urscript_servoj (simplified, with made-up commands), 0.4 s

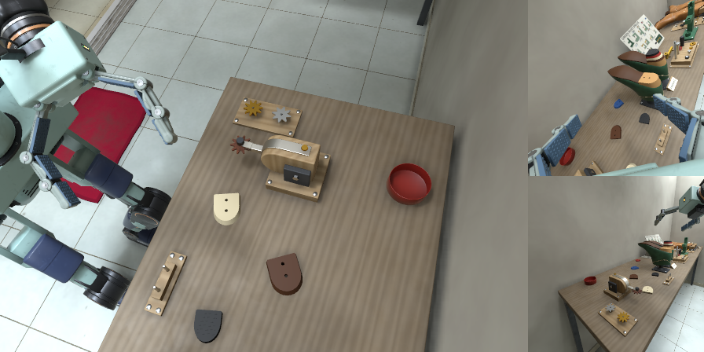R joints -33 -14 -7 139 98 -51 130, 463 -28 339, 74 -48 -47, -63 -74 -24, 137. Torso joints 312. Base. Camera 734 -160 746, -23 41 -88, 92 38 -6
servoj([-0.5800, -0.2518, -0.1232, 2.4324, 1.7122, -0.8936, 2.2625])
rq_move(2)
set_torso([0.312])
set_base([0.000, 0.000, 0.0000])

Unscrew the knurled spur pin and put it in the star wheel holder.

servoj([-0.5486, -0.0813, -0.1805, 2.4406, 1.2754, -0.5753, 2.4722])
rq_move(116)
